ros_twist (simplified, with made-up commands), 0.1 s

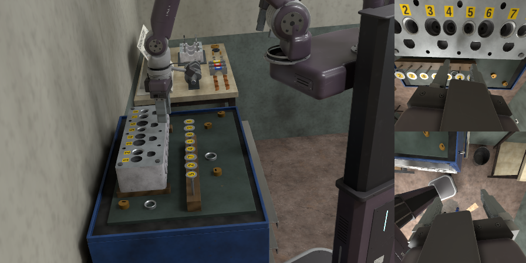R 394 10 282, 5 26 -96, 98 -20 0, 94. L 226 518 166, 1 2 -100, 81 -58 0, 50. Base. Camera -854 950 736, 78 -39 -48, -48 -87 -8

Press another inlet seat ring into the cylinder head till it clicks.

right_twist: {linear: {x: 0.003, y: 0.006, z: -0.001}, angular: {x: 0.00, y: 0.00, z: 0.00}}
right_gripper: {position: 0.094}
left_twist: {linear: {x: -0.131, y: -0.165, z: -0.006}, angular: {x: 0.05, y: -0.02, z: -0.37}}
left_gripper: {position: 0.050}
cmd_vel: {linear: {x: 0.000, y: 0.000}, angular: {z: 0.00}}
